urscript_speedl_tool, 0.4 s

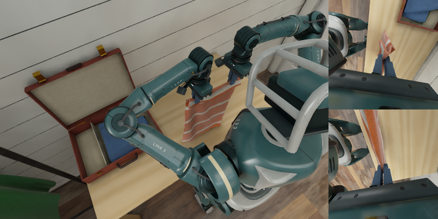R 239 578 502, 0 100 0, -48 0 87, 4. L 78 574 412, 0 100 1, -49 -1 87, 8. Base. Camera 1006, -8 84 54, 100 9 0

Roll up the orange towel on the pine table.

speedl(in_tool([0.003, 0.015, 0.049, -0.05, -0.01, -0.01]), a=5) # right
rq_move(255) # right
speedl(in_tool([0.001, 0.013, 0.051, -0.05, 0.01, 0.02]), a=5) # left
rq_move(242) # left
set_base([0.000, 0.000, 0.000])
